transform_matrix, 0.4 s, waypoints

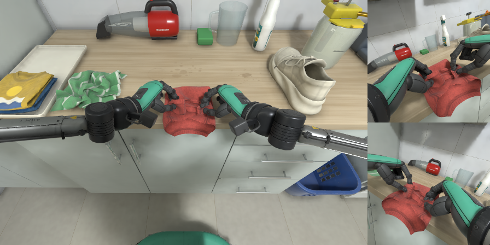R 472 -64 912, 31 52 -80, 87 18 46, 1, tips 16 41 123, 23 56 124, 7 57 124, -10 43 56, -22 42 51. L 485 31 914, 30 -53 -79, -88 17 -45, 0, tips 16 -41 123, 24 -56 125, 6 -54 124, -10 -43 55, -22 -42 51. Base. Head 0 46. Camera 131 0 1293, 60 0 -80, 0 -100 0
right matrix: -0.381 0.872 0.308 0.472 0.834 0.180 0.521 -0.064 0.399 0.456 -0.796 0.912; gripper: 0.001; thumb: 0.016 0.041 0.123; index: 0.023 0.056 0.124; middle: 0.007 0.057 0.124; ring: -0.010 0.043 0.056; little: -0.022 0.042 0.051
left matrix: -0.374 -0.877 0.304 0.485 -0.832 0.172 -0.527 0.031 0.409 -0.449 -0.794 0.914; gripper: 0.000; thumb: 0.016 -0.041 0.123; index: 0.024 -0.056 0.125; middle: 0.006 -0.054 0.124; ring: -0.010 -0.043 0.055; little: -0.022 -0.042 0.051
base: 0.000 0.000 0.000
head: 0.001 0.801

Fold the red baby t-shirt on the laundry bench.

right matrix: -0.386 0.865 0.320 0.469 0.834 0.180 0.521 -0.064 0.393 0.468 -0.792 0.910; gripper: 0.000; thumb: 0.016 0.044 0.122; index: 0.023 0.054 0.124; middle: 0.006 0.056 0.123; ring: -0.011 0.042 0.056
left matrix: -0.383 -0.867 0.319 0.482 -0.829 0.170 -0.532 0.031 0.407 -0.468 -0.784 0.911; thumb: 0.016 -0.047 0.121; index: 0.023 -0.051 0.124; middle: 0.006 -0.053 0.123; ring: -0.011 -0.043 0.056
